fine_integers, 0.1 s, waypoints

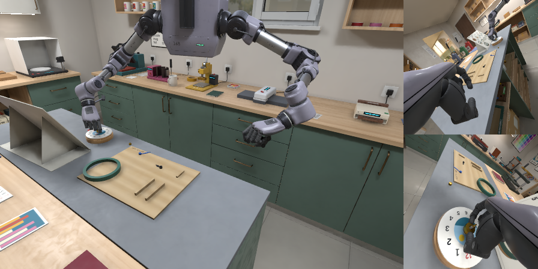R 342 -411 919, -1 0 -100, 67 75 -1, 9, tips 15 29 108, 22 61 109, 5 45 63, -12 43 56, -28 40 51. L 379 381 1023, 14 -31 -94, -40 85 -34, 10, tips 15 -29 108, 22 -64 109, 5 -44 74, -11 -40 66, -27 -38 59. Base. Camera 1157 434 1453, -84 -28 -46, -33 94 2
34184,-41077,91947,-11174,-29271,103,917,1476,2874,10783,2218,6118,10908,500,4466,6259,-1176,4281,5606,-2773,4012,5139,37946,38092,102280,-6534,29544,-5148,977,1517,-2901,10844,2241,-6376,10938,500,-4380,7377,-1130,-4009,6648,-2703,-3751,5909,0,0,0

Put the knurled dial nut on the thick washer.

33995,-41142,91747,-16906,-26455,74,0,1693,3969,10431,2116,4947,10332,500,4468,6341,-1163,4249,5581,-2744,3981,5090,37998,38119,102329,-6469,29518,-5161,900,1515,-2929,10848,2199,-6214,10849,500,-4380,7368,-1133,-3930,6600,-2701,-3752,5901,17,28,2
